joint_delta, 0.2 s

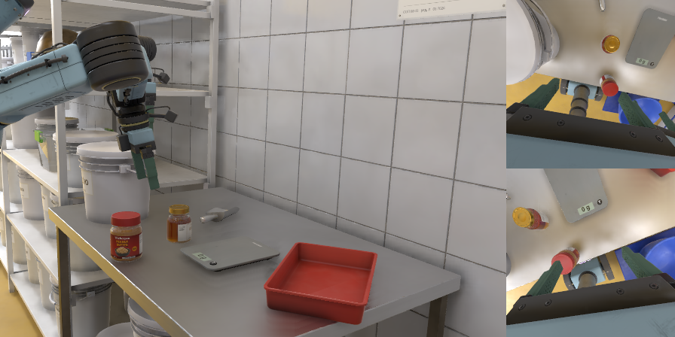R joints 125 52 -119 129 -86 75 -98, 380 -222 228, 20 -4 -98, -17 -98 0, 110. L joints 109 10 -90 77 108 -97 69, 457 -1 325, 0 0 -100, 0 -100 0, 110. Torso joints 291. Camera -82 -1259 466, 59 79 -18, 81 -59 4

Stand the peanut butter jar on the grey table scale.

R450408497532402468682500
